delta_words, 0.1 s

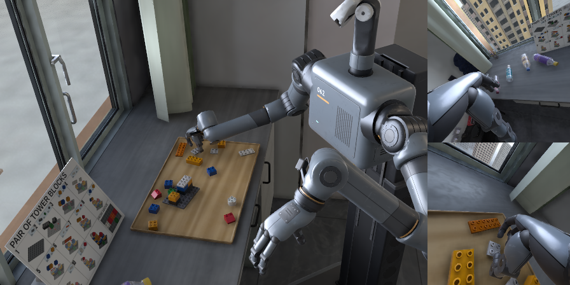R -163 1217 1692, -2 100 0, -47 -1 88, 19, tips 17 22 107, 26 71 109, 6 44 75, -13 40 66. L 89 817 733, 0 100 0, 91 0 42, 96, tips 17 13 122, 29 -106 123, 6 -107 125, -18 -107 121. Base. Camera 1240, -4 58 82, 100 7 0

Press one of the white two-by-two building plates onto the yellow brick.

R right 1 down 3 tipnear 1 cw 1 close 2t501502501i500497500m500500499r500500500 L right 0 B500500500
